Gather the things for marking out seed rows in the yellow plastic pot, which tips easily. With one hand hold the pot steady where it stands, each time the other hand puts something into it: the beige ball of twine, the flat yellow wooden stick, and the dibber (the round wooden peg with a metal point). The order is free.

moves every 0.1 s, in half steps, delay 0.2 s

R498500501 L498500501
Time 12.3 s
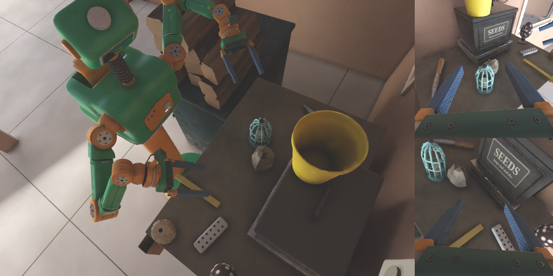C561 R474671304582557504518480404080e393674288 L513655385532537413408492463080e449630463

hold
L506504504499498503500
L520514506498496505500e520520506
L536526507499494507500e536534507
R498500501 L550536508501492511500e547532502
L562552504505490515500e560534496
L572566499508486518500e569544492
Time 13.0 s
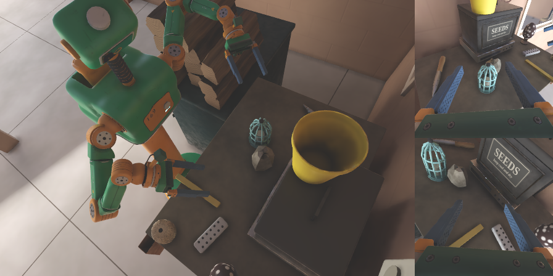C561 R474671305582557504518480404080e393674288 L518659386533538413409488461080e454634464

L499500503500500500500
hold
hold
hold
hold
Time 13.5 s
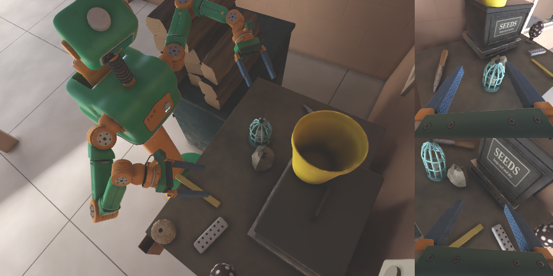C561 R474671304582557504518480404080e393674288 L524664387532540414411483458080e460638463

R499498503 L499500503
R499492503e500492500 L499494503e500494500
R499478503e500478500 L499478503e500478500
R498462501e502464499 L498462501e502462499
R497454499e504456498 L497454499e502458499
R496454500e504456498 L497452499e500458500
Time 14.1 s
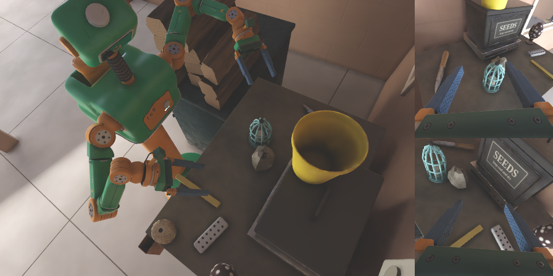C561 R474667305582557504518480404080e394672288 L524660387532540414411483458080e460636463

R496462500e498462501 L497460499e500462500
R498476501e494474505 L496476502e500470500
hold
L498500501
hold
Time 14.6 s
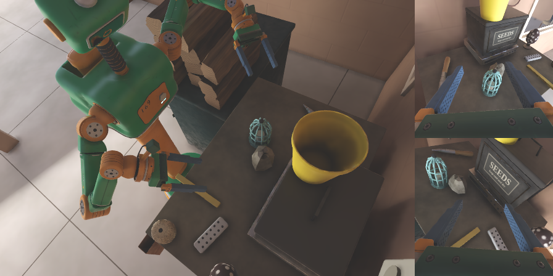C561 R474658305582557504518480404080e394662288 L524651387533540414411483458080e460625464

hold
hold
L498500501
L504508500503498501500
L521524501506496504500e521508497
L539542504510492507500e535522495
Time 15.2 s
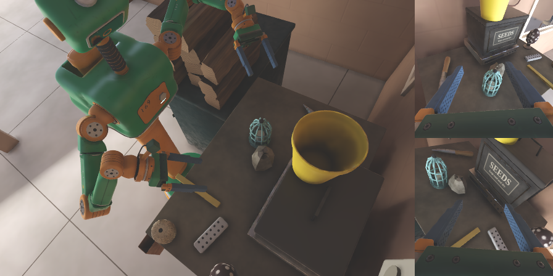C561 R474658305582557504518480404080e393662288 L524651387533540414411483458080e460625463

L555560505513486509500e546526490
L568576504519482509500e557524480
L578586501524480509500e568524471
L583590499527478505500e570528465
L585588493529476500500
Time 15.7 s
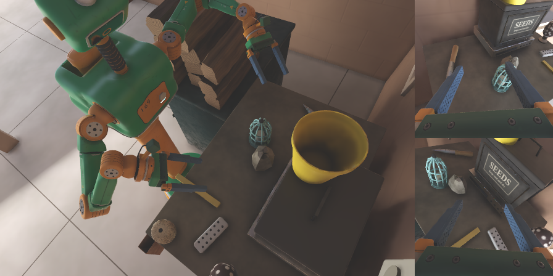C561 R474658305582557504518480404080e393662288 L537665387537552422416482449080e471630461

L583582488529476495500
L579568481526480490500e561526441
L572552475524482485500e550518441
L562534473522486481500e545512439
L551518472518490481500
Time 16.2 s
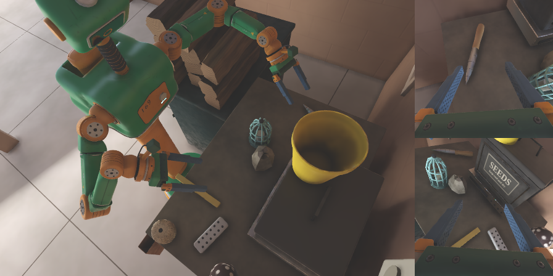C561 R474658305582557504518480404080e393661288 L560688384549568445427497432080e490638447

L536508474514494482500
L522504481508496485500
L511500490
hold
hold
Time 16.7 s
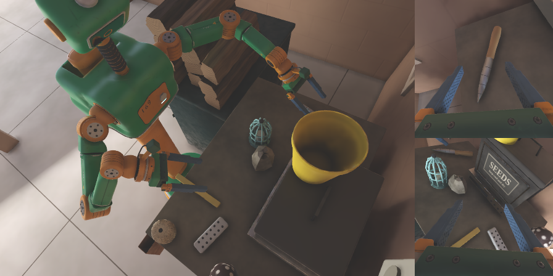C561 R474658305582557504518480404080e393661288 L573693376563566459434518427080e497641435

hold
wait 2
L496498500
hold
L496498500
hold
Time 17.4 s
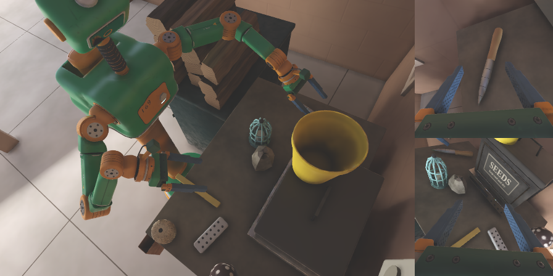C561 R474658305582557504518480404080e393662288 L573693376563566459434519427080e498642434

hold
L502510495500500500476
L507526488
L512540483
L518548481
